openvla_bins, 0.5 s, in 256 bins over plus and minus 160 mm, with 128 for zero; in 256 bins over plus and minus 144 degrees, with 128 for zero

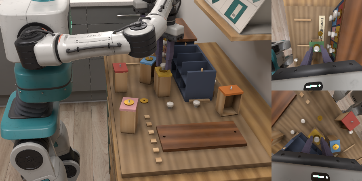R 106 -99 1303, -2 85 52, -72 -37 59, 35. L 54 -243 1542, -2 86 51, 96 -13 25, 35. Base. Camera 724, 2 -86 -51

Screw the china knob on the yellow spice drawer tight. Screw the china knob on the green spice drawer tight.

128 128 127 129 81 99 69 128 128 128 129 80 100 69 128 128 128
